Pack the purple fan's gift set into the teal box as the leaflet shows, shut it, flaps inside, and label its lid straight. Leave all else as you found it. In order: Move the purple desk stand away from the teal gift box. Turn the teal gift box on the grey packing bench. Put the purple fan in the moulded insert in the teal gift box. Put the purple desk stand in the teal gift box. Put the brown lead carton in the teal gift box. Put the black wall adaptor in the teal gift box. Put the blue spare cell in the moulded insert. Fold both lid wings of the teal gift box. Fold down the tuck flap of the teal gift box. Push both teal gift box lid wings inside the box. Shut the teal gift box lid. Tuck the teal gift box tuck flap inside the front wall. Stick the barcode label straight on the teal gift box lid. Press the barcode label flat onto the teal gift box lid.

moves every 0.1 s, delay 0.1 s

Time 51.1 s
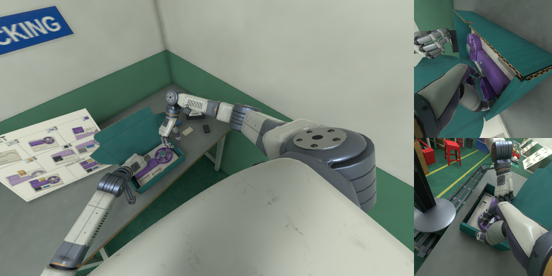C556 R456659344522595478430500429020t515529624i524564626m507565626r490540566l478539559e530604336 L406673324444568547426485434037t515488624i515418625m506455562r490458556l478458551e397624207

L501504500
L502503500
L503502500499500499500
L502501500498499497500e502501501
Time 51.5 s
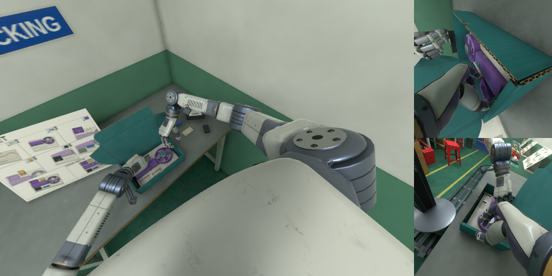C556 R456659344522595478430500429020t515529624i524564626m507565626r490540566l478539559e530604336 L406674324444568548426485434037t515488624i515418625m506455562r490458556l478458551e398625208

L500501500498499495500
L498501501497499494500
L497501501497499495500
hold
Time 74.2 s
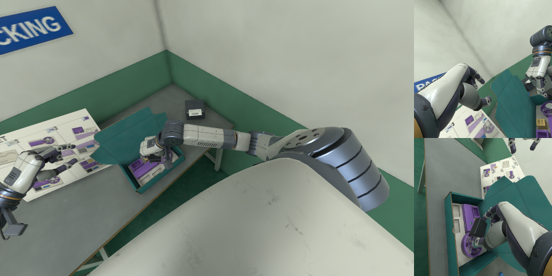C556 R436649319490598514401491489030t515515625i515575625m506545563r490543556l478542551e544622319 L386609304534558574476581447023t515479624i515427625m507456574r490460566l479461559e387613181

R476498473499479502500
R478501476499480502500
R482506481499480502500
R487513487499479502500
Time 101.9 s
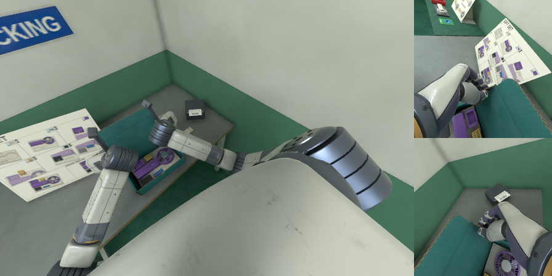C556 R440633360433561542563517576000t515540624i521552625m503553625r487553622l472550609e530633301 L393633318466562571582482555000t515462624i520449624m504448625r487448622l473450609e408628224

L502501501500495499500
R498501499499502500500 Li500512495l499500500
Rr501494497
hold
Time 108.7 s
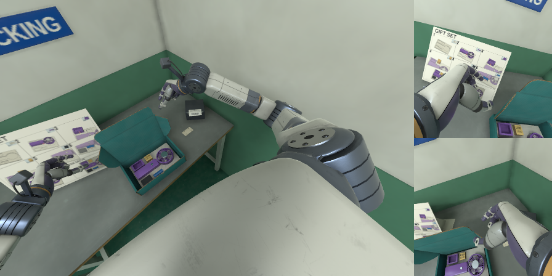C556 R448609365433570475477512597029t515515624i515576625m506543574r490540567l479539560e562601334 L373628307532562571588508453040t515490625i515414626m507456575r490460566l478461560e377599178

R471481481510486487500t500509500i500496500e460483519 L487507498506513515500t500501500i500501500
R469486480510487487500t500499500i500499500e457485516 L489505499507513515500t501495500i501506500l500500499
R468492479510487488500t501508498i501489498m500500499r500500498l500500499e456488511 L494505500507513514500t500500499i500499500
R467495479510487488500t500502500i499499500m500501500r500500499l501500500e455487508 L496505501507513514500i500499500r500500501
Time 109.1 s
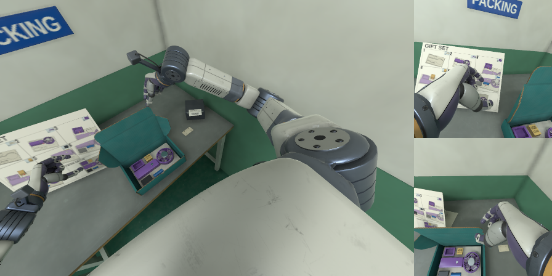C556 R436600357454585475460504591017t515523624i516567625m506543574r490540566l479539560e546594342 L368631306532563571573532439034t515487625i515421626m507456574r490460566l478461559e376596176

R468498479510487488500t501513497i501490497m500500499r500500498l500500499 L499505502507513515500t500502500l501500500
R469500479511487488500t499499501i499503501m500500501r500500501l500500501 L503505502507513515500
R472503480511487488500t500507498i501492498m500500499r500500499l500500499 L507505503507513515500
R476505483510488489500t500497501i499505501m500500501r500500501l500500501 L509504504508512515500
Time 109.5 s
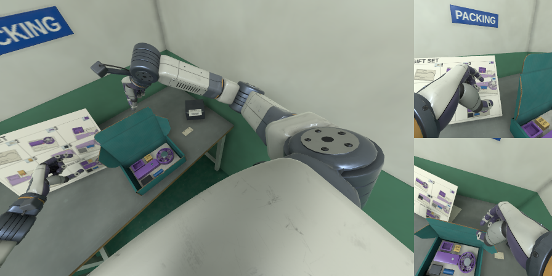C556 R424600350473595482444500583007t515530623i516561625m506543574r490540565l479539559e529589345 L368633306532562571553551432036t515488624i515418626m507456574r490460566l479461559e376597177

R482508488507490491500t500498501 L513503505508512515500
R489507493505493494500 L517503506508512514500
R495505497 L522502507508512514500
R499502499501499499500 L524502507508511513500
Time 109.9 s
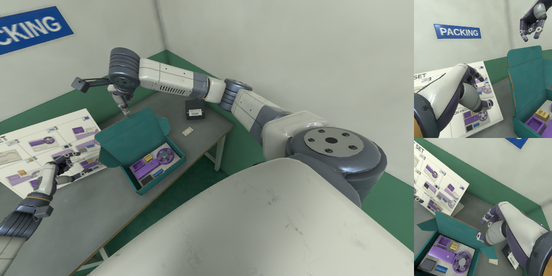C556 R418603346486598488434500575010t515528624i515564625m506543574r490540566l478539560e519586345 L374635309532561573529567431036t515488624i515418626m507456574r490460566l479461559e378601180

L521501506506508511500
L515501504505506508500
L508500503
hold
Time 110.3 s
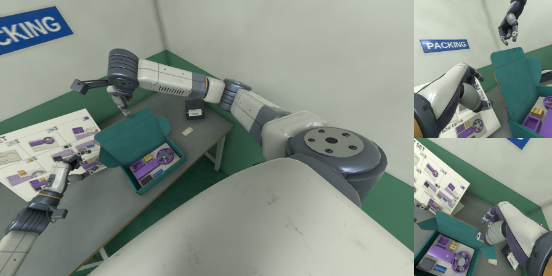C556 R418603345487598488434500575010t515528624i515564625m506543574r490540566l478539560e518586345 L381635310532559574512575435036t515488624i515418626m507456574r490460566l479461559e380605182

hold
hold
hold
hold
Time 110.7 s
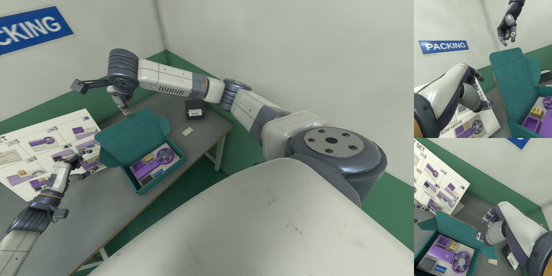C556 R418603345487598488434500575010t515528624i515564625m506543574r490540566l478539560e518586345 L381635311532559574512575435036t515488624i515418626m507456574r490460566l479461559e380606183

hold
hold
hold
hold
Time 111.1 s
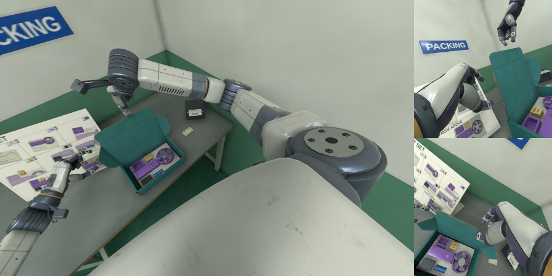C556 R418603345487598488434500575010t515528624i515564625m506543574r490540566l478539560e518586345 L381635311532559574512575435036t515488624i515418626m507456574r490460566l479461559e380606183

hold
R499507500t500504499i500499500
R499514501500500499500t501513497i501491498m500500498r500500498l501500498
R499519501t500505499i500498500m500500499r499500500l501500500
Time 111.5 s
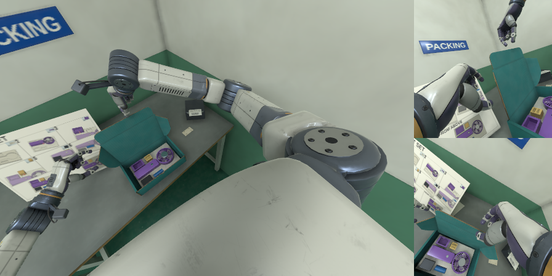C556 R418603346486598488434500575010t515529624i515564625m506543574r490540566l478539560e518586344 L381635311532559574512575435036t515488624i515418626m507456574r490460566l479461559e380606183

R498518501t501512497i501490497m500500498r500500498l500500498
R499517500499499500500t500498501i500501501m500500501r500500501l500500501
R499515501t500506498i501493498m500500499r500501498l500500499
R500509501500500499500t499491502i499506502m500500502r500500501l500500501
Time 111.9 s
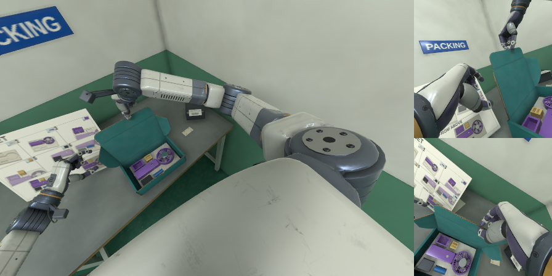C556 R418611346488598487434501575000t516539623i516557624m506543573r490540565l479539559e519589343 L381635311532559574512575435036t515488624i515418626m507456574r490460566l479461559e380606183

Rr500500501
R500501500i499507502
Rt500497501i500502501
Ri500501500
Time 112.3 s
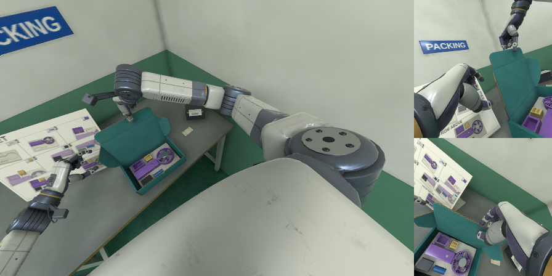C556 R418613346488599488434502575006t515531624i516562625m506543575r490540566l478539559e519590343 L381635311532559574512575435036t515488624i515418626m507456574r490460566l479461559e380606183

Rt500505500i500496500
Ri500495500
Rt500505500
Rt500504500i501495500
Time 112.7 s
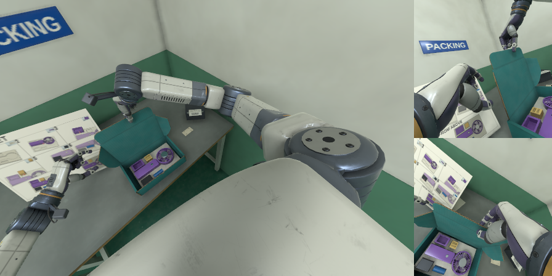C556 R417613346488599488434502575001t515535624i516558626m506543575r490540566l478539559e519590343 L381635311532559574512575435036t515488624i515418626m507456574r490460566l479461559e380606183

Rt500504500i501495500
Rt500504500i501494500
R500500499500500501500t500504500
R502501497503500503500t501504499i501494498m500500499
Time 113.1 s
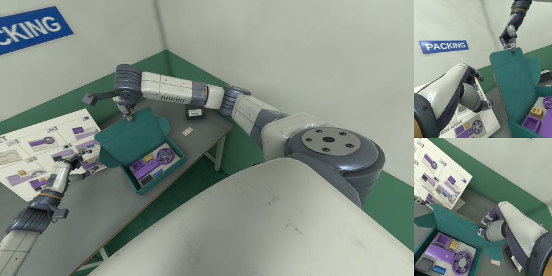C556 R417613346488599488434502575000t515539624i516554626m506543575r490540566l478539559e519590343 L381635311532559574512575435036t515488624i515418626m507456574r490460566l479461559e380606183

R505502495507500507500t502515494i503485493m500500497r500500498l501500498
R507502492511500510500t503524488i504476487r500500497e520509500
R509502490513500512500t503527487i504473486m500500497r500500497l501500497
R509502489514499513500m500500497r500500497
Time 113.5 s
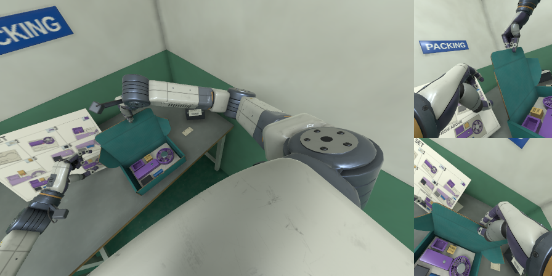C556 R419613345481598496435491575000t516541624i518553625m506543572r490540564l479539558e523593343 L381635311532559574512575435036t515488624i515418626m507456574r490460566l479461559e380606182

R509502489515499514500t503525488i504473486m500500497r500500497l501500498
R509504490515500514500m500500497r500500497l501501498
R509506490515500514500m500500497r500500497l500500498
R508507491514500514500i505472485m500500497l500500498
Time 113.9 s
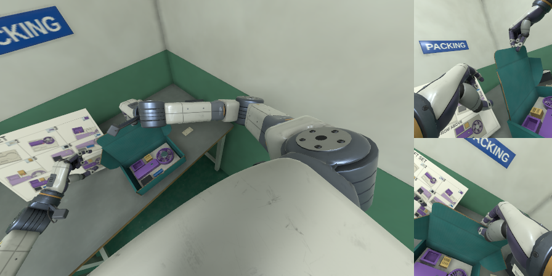C556 R422614341462591517439461569000t515542623i517553626m506543568r490540560l479540555e532599340 L381635311532559574512575435036t515488624i515418626m507456574r490460566l479461559e380606182

R508508491514500513500t503524489m500500497r500501497l500500498e522519487
R508510492515500513500e520519486
R507512492515500513500t503523489m500501497l500501498e520520484
R507514492515500513500e519521481
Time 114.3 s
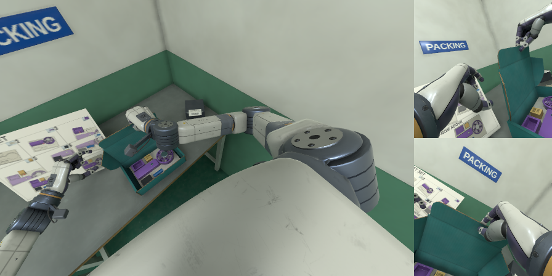C556 R424615338446577534448438559000t515543623i517554626m506544565r490541557l479540552e540606336 L381635311532559575512575435036t515488624i515418626m507456574r490460566l479461559e380606183

R507516493515500513500t503522490r499501499l500501499e518520480
R506518494515500513500
R505520495515500513500
R503522496514500513500t503520491r500502499l500501500 L499501501
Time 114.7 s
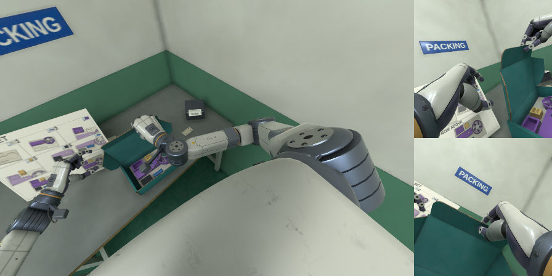C556 R426616336435560547460421546000t515544623i517555626m506545563r490541556l478541551e547613329 L381635311532559575512576436036t515488624i515418626m507456574r490460566l479461559e380606183

R503525497514500512500t503522489
R502526498514500512500
R501527499515501512500e495510489
R500526500514501512500
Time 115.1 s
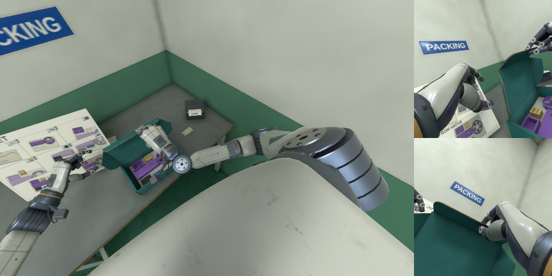C556 R428622333425534557478406526000t515545622i516556626m506545563r490543556l478542551e550619322 L381635311532559575512575436036t515488624i515418626m507456574r490460566l479461559e380606183

R500526501513500511500
R499522501511500509500
R499518501509500506500
R499512501505500503500
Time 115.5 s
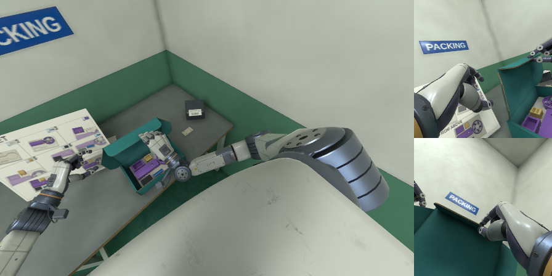C556 R429628333422511562493401509000t515543623i517556626m506545563r490543556l478542551e546622319 L381635311532559574512575435036t515488624i515418626m507456574r490460566l479461559e380606183

hold
hold
Rt504524488i505470485
hold
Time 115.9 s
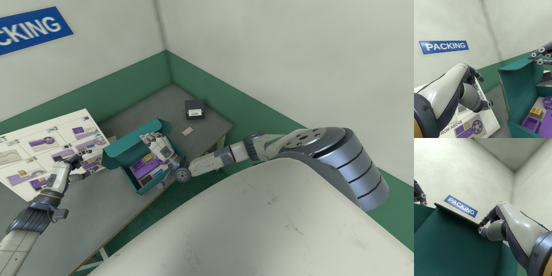C556 R429629333421507562496400505000t515543623i516556626m506545563r490543556l478542551e544623318 L381635311532559575512575435036t515488624i515418626m507456574r490460566l479461559e380606183

R498504502497501497500t502514494i502483493
R498500503494501494500t500501500i500498500
R497496504491501490500t500498500i500502500
R497492505488501488500t500496500i500503500
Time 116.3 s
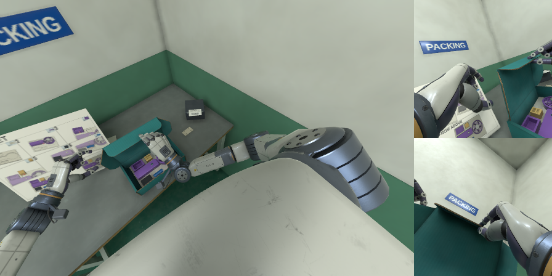C556 R429628333422513561492401510000t514542623i515558627m506545563r490543556l478542551e545623318 L381635311532559575512575435036t515488624i515418626m507456574r490460566l479461559e380606183

R497489505487501487500t501489500i500506498m500500502r500499502l500499501
R497487505486500487500t501487501i500509497m500500504r500498504l501498503
R496485506486500487500t501489501i500507497m500499504r500497505l501498506
R495485507486500487500i500504498m500499507r500499506l500500504e500491511
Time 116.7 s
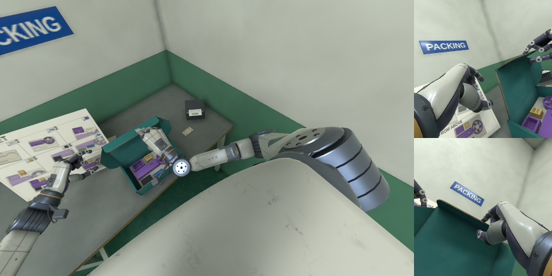C556 R428625334426536557476407527010t515531624i515569625m506544566r490541559l478540553e549621319 L381635311532559575512575435036t515488624i515418626m507456574r490460566l479461559e380606183

R498483503488500488500m500499507l500500502
R505482495491500491500t500498500i500499500m500500506r500500504l500500502
R511482487493500494500t500499500i500497501r500500502
R514484485496500496500r500500502
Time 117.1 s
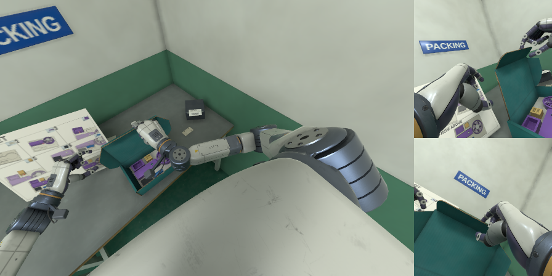C556 R429619334433554550463417541015t515527624i515571624m506543573r490540564l478540557e550618323 L381635311532559574512575435036t515488624i515418626m507456574r490460566l479461559e381606182

R512488487497500498500l501500501
R506494493499500499500
hold
Rl500499501
